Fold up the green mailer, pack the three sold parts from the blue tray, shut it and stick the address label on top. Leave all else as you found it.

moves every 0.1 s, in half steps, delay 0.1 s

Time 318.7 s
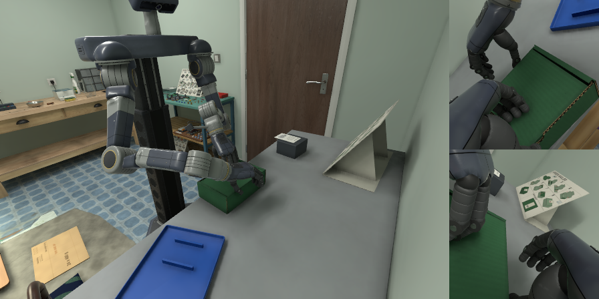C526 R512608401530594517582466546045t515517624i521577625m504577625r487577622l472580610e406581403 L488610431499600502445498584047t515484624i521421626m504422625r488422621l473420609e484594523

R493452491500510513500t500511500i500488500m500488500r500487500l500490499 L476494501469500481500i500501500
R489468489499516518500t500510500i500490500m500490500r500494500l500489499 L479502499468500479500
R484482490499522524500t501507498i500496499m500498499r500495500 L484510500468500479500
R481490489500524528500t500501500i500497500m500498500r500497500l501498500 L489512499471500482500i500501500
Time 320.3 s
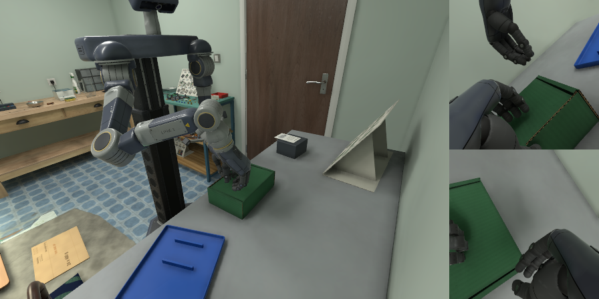C526 R497596388470594516594532488010t515535624i521559625m504560625r487560622l473562609e414562387 L493612420524590463451544575048t515485625i521422626m504422625r488422621l473420609e466597536

hold
Lt500499500
hold
L498496504i500505500m500504500r500504500l500503500
L492482519i500512500m500512500r500511500l500511500
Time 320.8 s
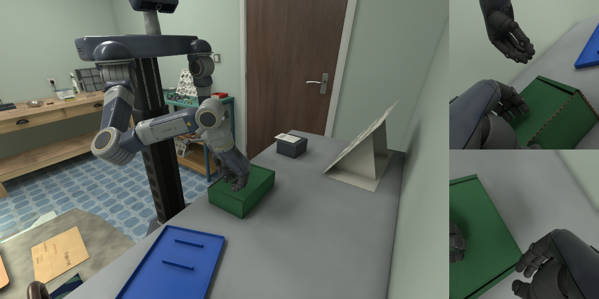C526 R497596388468593517593534487010t515535624i521559625m504560625r487560622l473562609e415561387 L493612420524590463451544575046t515484625i521423626m504423625r488423621l473421609e466597536

L490470539t500491499i500504500m500502500r500505500l500506500
L506472559497498500500t501478496i500508498m500503499r500504500l500504500
L527480576496496498500t500498500i500503500m500504500r500503500l500503500
L543488586498496497500t500499501m500504500
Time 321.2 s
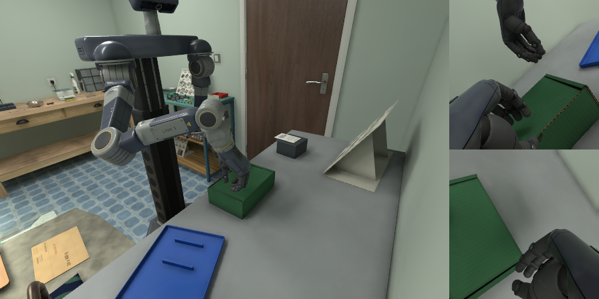C526 R497596388468593517593534487010t515535624i521559625m504560625r487560622l473562609e415561387 L495606432525589462450545574023t516470623i521434625m504430625r488431621l473429609e449594544

L552492589496496495500t500504501i500498500m500501500
L555494589496494495500t501488497i500506498m500502499
L555496589498494497500t500498500i500501500m500502500
L555496589496496498500t500496500i500502500m500501500
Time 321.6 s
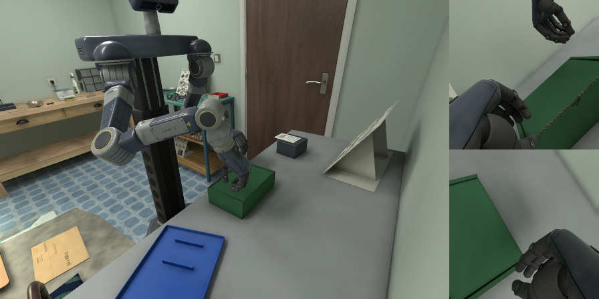C526 R497596388468593517593534487010t515535624i521559625m504560625r487560622l473562609e415561387 L507605452528587461449549571018t516468623i521436624m504433625r488433621l473431609e437587555

L555494592495494497500t500491498i500505499m500503500
L555494592496494495500t499503501i500498501m500500501
L555496589498494497500
L555496589496494495500i500496501m500499500
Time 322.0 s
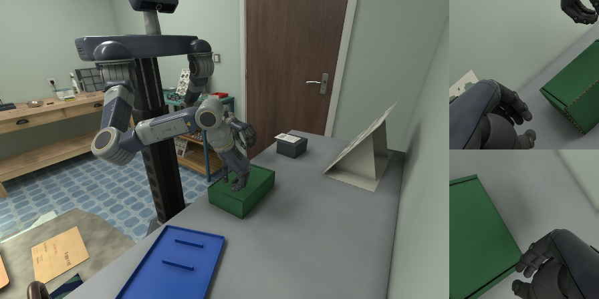C526 R497596388468593517593534487010t515535624i521559625m504560625r487560622l473562609e415561387 L519603471532585459448552568020t515470624i521435625m504434626r488433621l473431609e439581569

L555496592495494497500
L555494592496494498500
L555494589496494495500
L555496589496492495500
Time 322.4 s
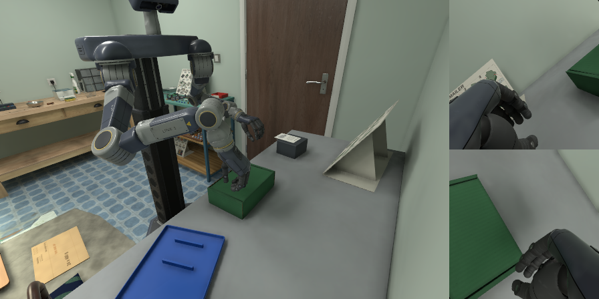C526 R497596388468593517593534487010t515535624i521559625m504560625r487560622l473562609e415561387 L531602491536583457447556564023t514472624i521434625m504434625r488433621l473431609e452566590

L553494586496492495500
L540494563e556418545
L524496540498498497500e508470514
L515498529e484500500
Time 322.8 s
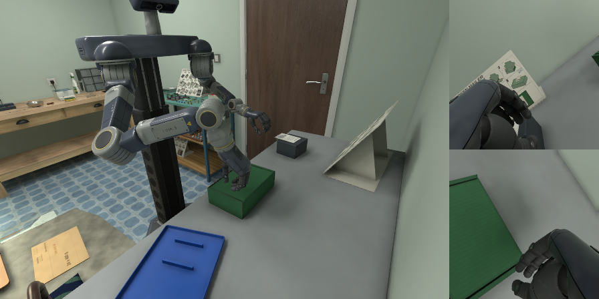C526 R497596388468593517593534487010t515535624i521559625m504560625r487560622l473562609e415561387 L541601505539581456447558561023t514472624i521434625m504434625r488433621l473431609e463548601

L514498527499496498500e480506498
L514500527e482506496
L514498527e485504497
L524498543497498500500e485504497
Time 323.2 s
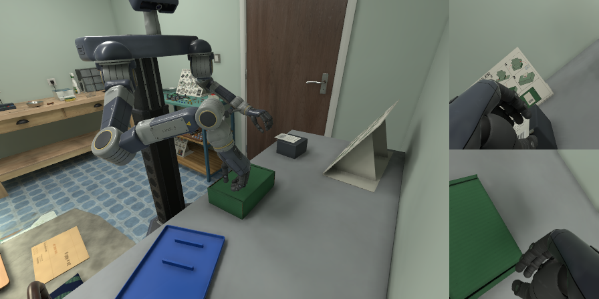C526 R497596388468593517593534487010t515535624i521559625m504560625r487560622l473562609e415561387 L545601511540581457446559560023t514472624i521434625m504434625r488433621l473431609e460549601

L541498567496496498500e483504498
L545508566493496495500e486524488
L538524544489496489500e487552474
L526534517484498487500e490568465
